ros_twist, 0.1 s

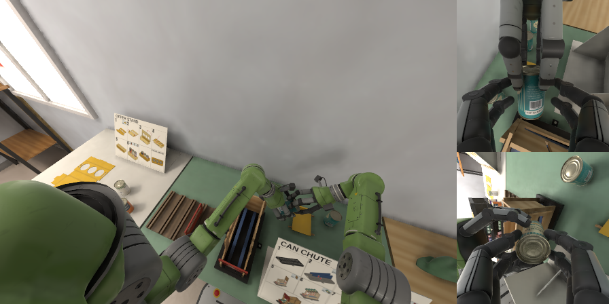R 493 -106 231, -26 72 -65, 22 -61 -76, 34, tips 19 -24 146, 18 25 146, -18 27 146, -18 -26 146. L 479 -78 226, 21 -59 -78, -94 -34 0, 65, tips 18 40 147, 18 -40 146, -18 -40 147, -18 41 147. Base. Camera 108 29 874, 64 26 -73, 37 -93 0

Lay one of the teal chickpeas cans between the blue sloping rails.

right_twist: {linear: {x: 0.000, y: 0.000, z: 0.000}, angular: {x: 0.00, y: 0.00, z: 0.00}}
right_gripper: {position: 0.019}
right_thumb: {thumb_x: 0.000, thumb_y: 0.000, thumb_z: 0.000}
right_index: {index_x: 0.000, index_y: 0.000, index_z: 0.000}
right_middle: {middle_x: 0.000, middle_y: 0.000, middle_z: 0.000}
right_ring: {ring_x: 0.000, ring_y: 0.000, ring_z: 0.000}
left_twist: {linear: {x: 0.002, y: -0.007, z: -0.013}, angular: {x: 0.00, y: 0.00, z: 0.00}}
left_gripper: {position: 0.055}
left_thumb: {thumb_x: 0.000, thumb_y: 0.000, thumb_z: 0.000}
left_index: {index_x: 0.000, index_y: 0.000, index_z: 0.000}
left_middle: {middle_x: 0.000, middle_y: 0.000, middle_z: 0.000}
left_ring: {ring_x: 0.000, ring_y: 0.000, ring_z: 0.000}
cmd_vel: {linear: {x: 0.000, y: 0.000}, angular: {z: 0.00}}
